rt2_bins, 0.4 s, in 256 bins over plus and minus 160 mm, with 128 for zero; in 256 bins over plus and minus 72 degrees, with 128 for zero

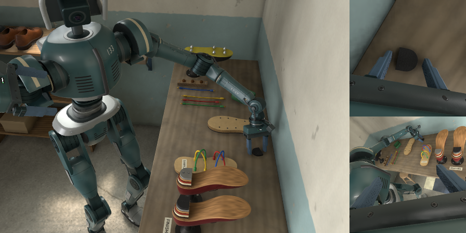R 306 -251 1344, 13 86 -50, 89 -32 -33, 110. L 557 467 796, 32 -18 -93, -50 -87 0, 62. Base. Camera 987 -456 1809, -55 53 -65, 69 72 0

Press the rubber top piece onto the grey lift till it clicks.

0 128 128 128 128 128 128 0 128 128 128 128 128 128 226 128 128 128
